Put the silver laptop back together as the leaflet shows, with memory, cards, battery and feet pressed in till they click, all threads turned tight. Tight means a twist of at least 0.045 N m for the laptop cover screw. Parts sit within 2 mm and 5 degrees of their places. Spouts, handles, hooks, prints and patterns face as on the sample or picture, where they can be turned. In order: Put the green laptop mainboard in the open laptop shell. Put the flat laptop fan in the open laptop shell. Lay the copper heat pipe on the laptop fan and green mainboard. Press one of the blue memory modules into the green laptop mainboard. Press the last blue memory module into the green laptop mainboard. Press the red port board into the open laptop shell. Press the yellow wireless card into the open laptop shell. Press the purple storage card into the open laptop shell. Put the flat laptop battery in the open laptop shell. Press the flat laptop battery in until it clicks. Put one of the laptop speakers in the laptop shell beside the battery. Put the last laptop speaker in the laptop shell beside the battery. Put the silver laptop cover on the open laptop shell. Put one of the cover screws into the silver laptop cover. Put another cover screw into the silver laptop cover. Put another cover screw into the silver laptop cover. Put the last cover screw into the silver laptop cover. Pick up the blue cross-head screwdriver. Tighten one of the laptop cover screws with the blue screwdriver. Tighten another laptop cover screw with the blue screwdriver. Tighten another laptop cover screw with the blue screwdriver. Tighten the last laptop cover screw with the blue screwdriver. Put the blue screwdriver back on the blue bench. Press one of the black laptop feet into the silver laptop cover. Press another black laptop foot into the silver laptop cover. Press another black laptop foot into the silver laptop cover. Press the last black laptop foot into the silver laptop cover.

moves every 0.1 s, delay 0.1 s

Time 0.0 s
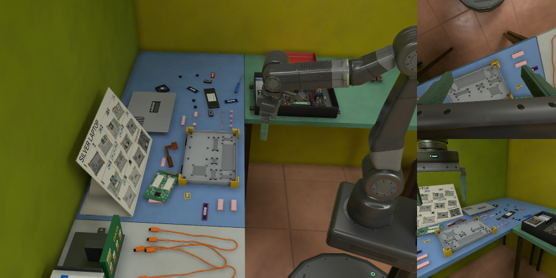C540 R550718520500600500462500407110e630629486

hold
B502498501
B508493502
R500500501 B515487504
B523480506
B531474509
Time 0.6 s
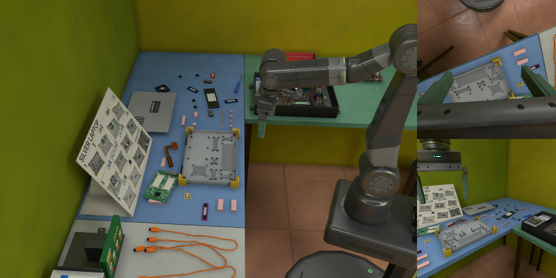C540 R547718524500600500463500407110e628629490

B537469510
B542464512
B546461513
B550458514
B552456514
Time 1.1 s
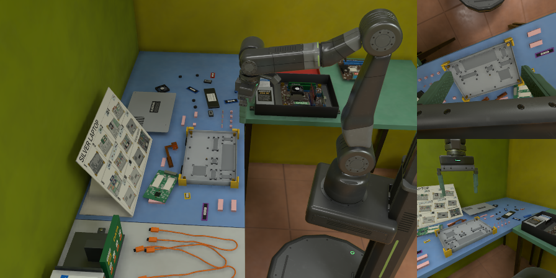C540 R532718545500600500467500406110e615629512

B553455515
B553456515
B551457514
B548459513
B545462513
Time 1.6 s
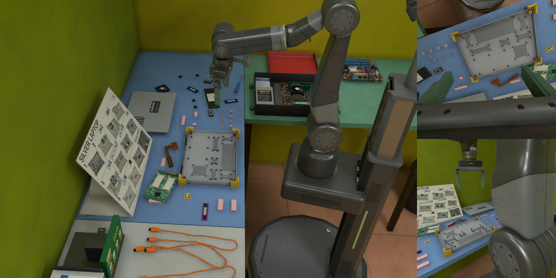C540 R511718570500600500472500404110e596629542

B540466512
B534471510
B527476507
B520483505
B513489504
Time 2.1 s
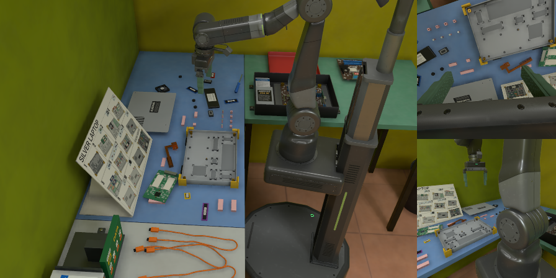C540 R496718587500600500476500403110e581629564

hold
hold
hold
hold
hold
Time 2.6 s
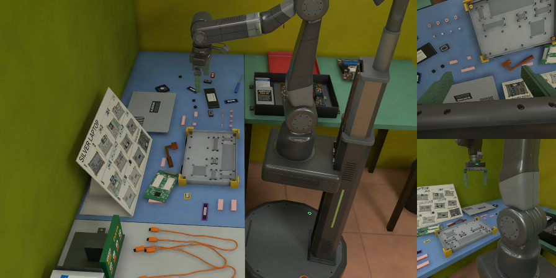C540 R495718588500600500476500403110e579629567

hold
R501504500e500505500
R501512500e500513500
R500520500e500520500
R500525500e499522500
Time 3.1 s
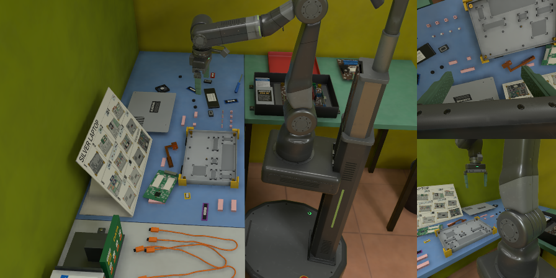C540 R495722589500600500476500403110e579631567

R500527500e498522500
R501524500e499521500
R501520500e500521500
R501516500e502521500
R501510500e503517500
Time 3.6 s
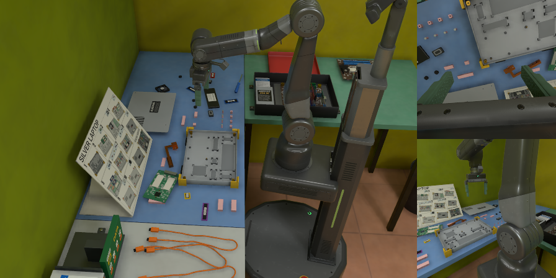C540 R494735589500600500476500403110e578642567

hold
R500500500
hold
hold
hold
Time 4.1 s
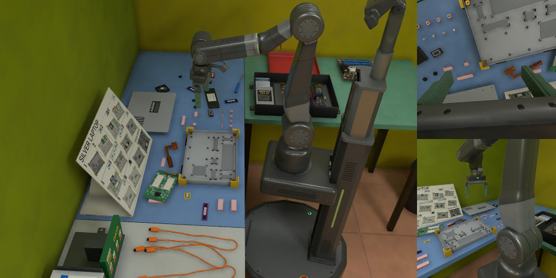C540 R494736589500600500476500403110e579647567

R497504494500495500460
R493510486500489500460
R486518474500481500460
R482525465500473500500
R479529460500469500460
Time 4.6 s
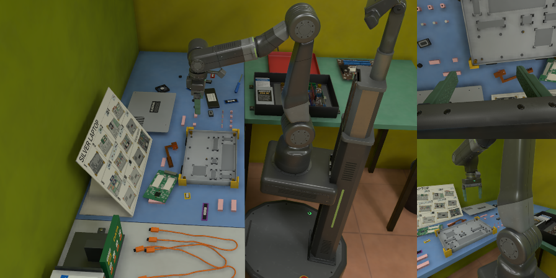C540 R490742581500600500497500400084e575647566

R478530459500468500480
R477530458499467500500
R477530458499467501500
R478530458499467501500
R478530458499467500500
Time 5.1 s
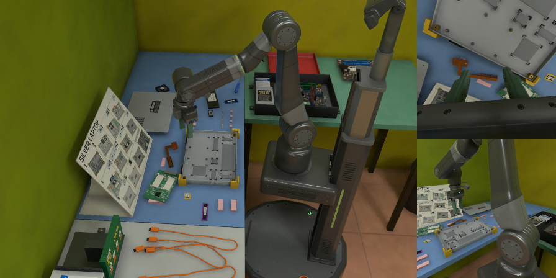C540 R478758559500600500554500416053e558650561

R477529459499468500500
R478529460500468501500
R481526463500471501500
R484523469499476501500
R490519481499485500500
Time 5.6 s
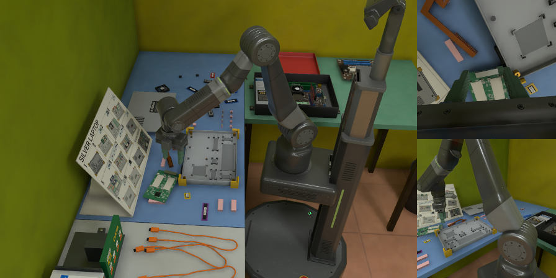C540 R466773537500600501591500459053e541658549

R496514492499493500500
R499507498
hold
R501499501500500501500
hold
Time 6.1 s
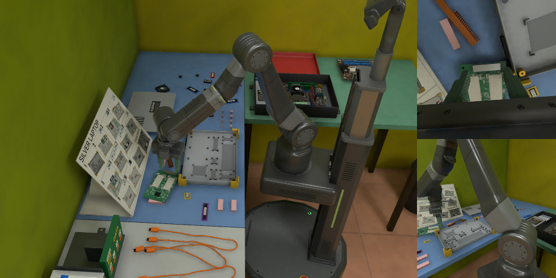C540 R464779534500600500595500468053e535662545

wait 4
R502499501
hold
hold
hold
R501506501
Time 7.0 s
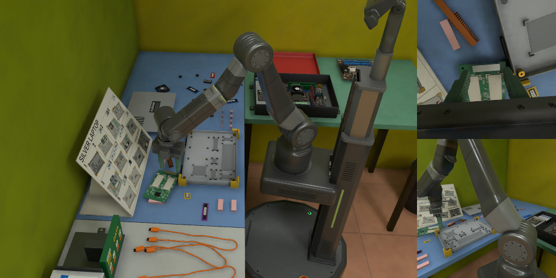C540 R464779534500600500595500469053e535662545

R501513500
R501515500
R501512500
R501507501
hold
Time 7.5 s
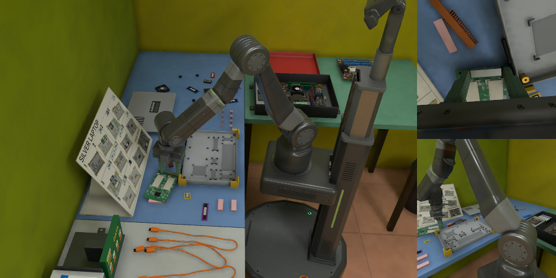C540 R464784534500600500595500469053e532664544

hold
R501499501500500500460
R501499501500500500460
R501499500500500500460
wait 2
R501499501500500500490
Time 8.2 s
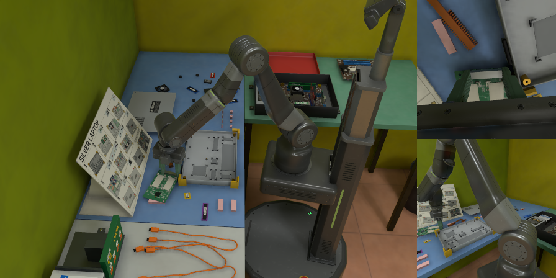C540 R464785534500600500595500469048e532664544

R501499501500500500490
R501499501500500500490
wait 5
R501490500
R502479502
R506473510500499500500
R512474521500497500500
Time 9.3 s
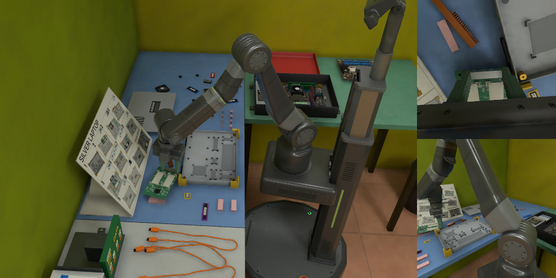C540 R465780534500600500595500469048e534662545

R520483535499495500500
R525493545500494500500
R527499550500494500500
R528499550500493500500
R528499550500493500500
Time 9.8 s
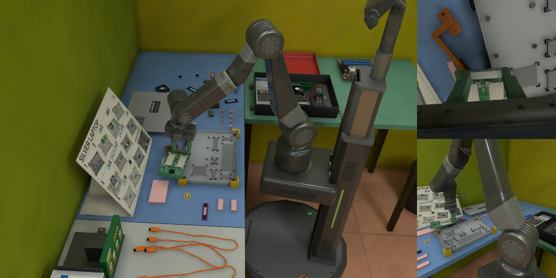C540 R476774555500600500598500478048e545655555

R527499550501493500500
R527500550501493500500
R527500548500494500500
R524504541500495500500
R518509532501496500500
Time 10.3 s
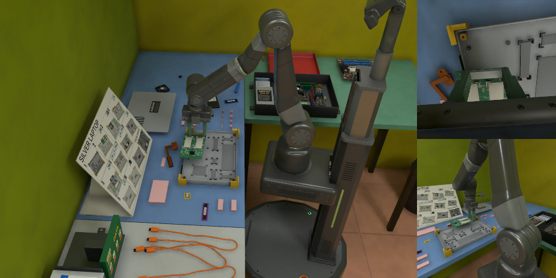C540 R490774581500600499600500490048e554651565

R509513517501497500500
R503513506
R501509500
hold
hold
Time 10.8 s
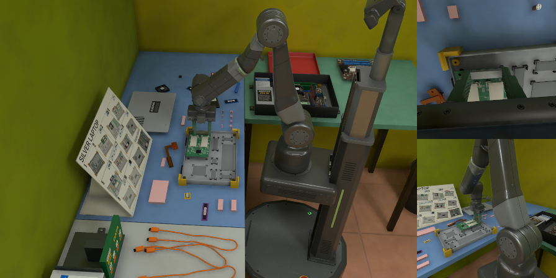C540 R494780587500600500600500494048e552652568

hold
R500499500
hold
R500499500
R500499499
hold
R500500500
hold
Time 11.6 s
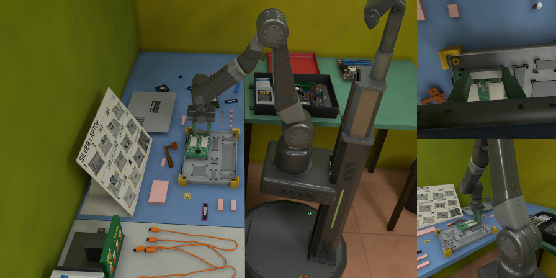C540 R494780587500600500600500494048e552652568

hold
R501503500
R501506500500499500500
R501507500
R500505500
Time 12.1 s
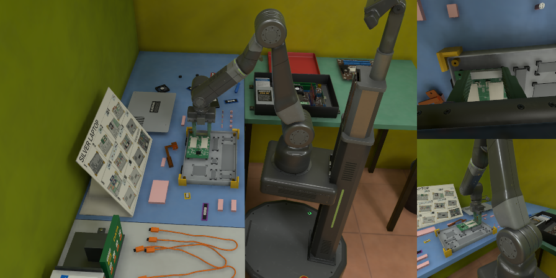C540 R494782587500600500600500495048e551653568

R500504500
R501503500
hold
hold
hold
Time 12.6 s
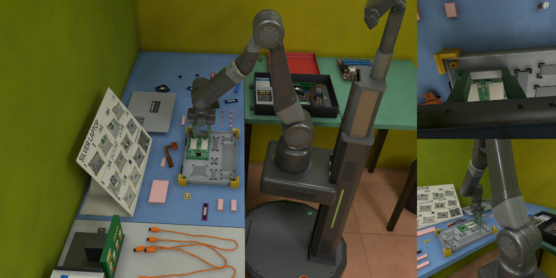C540 R494784587500600500600500495048e549653568

R500500500500500500510
R500500500500500500508
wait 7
R501500500
R502500500
hold
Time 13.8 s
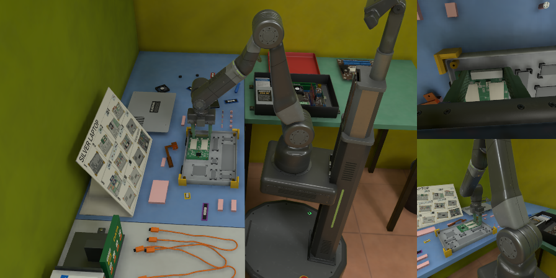C540 R493784587500600500600500495056e549653568

hold
hold
R500490500
R498481504500499500500
R491480518500496500500
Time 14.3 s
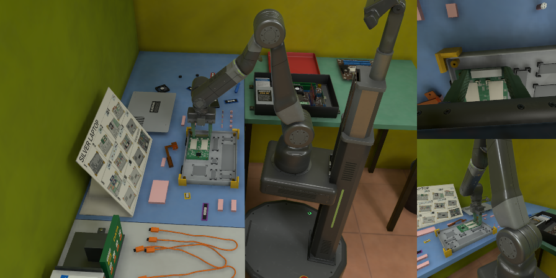C540 R493781588500600500600500495056e550653568

R483485535500493500512
R477492546500492500500
R475497549500491500500
R474500549500490500500
R474500550500490500500
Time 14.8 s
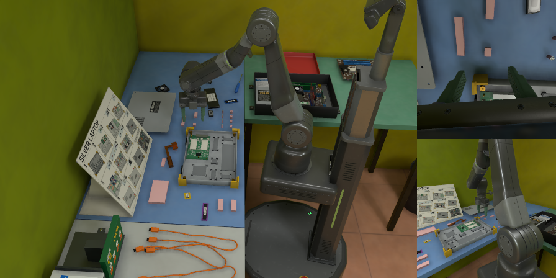C540 R483776608500600500600500509068e546655575

R474500550500491500500
R474499549501491500500
R475499549501490501500
R475500549501490501500
R475500550500491500500
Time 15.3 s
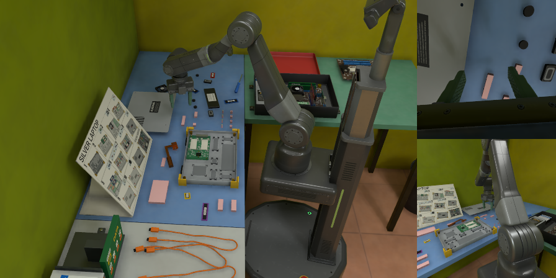C540 R469776635500600500596500527068e532664589

R474499549500491500500
R474499549501490501500
R475499549501490501500
R475500549500491500500
R474500548500491500500
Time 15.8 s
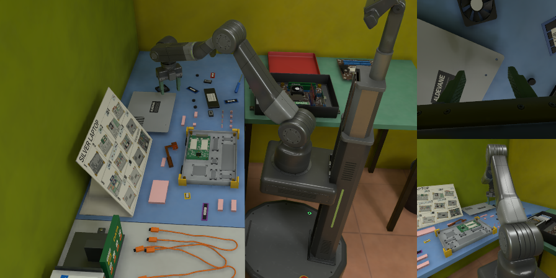C540 R455776662500600500590500543068e520678604

R476503544501491501500
R480506539501492501500
R487510524
R494512510
R499506501501499501500
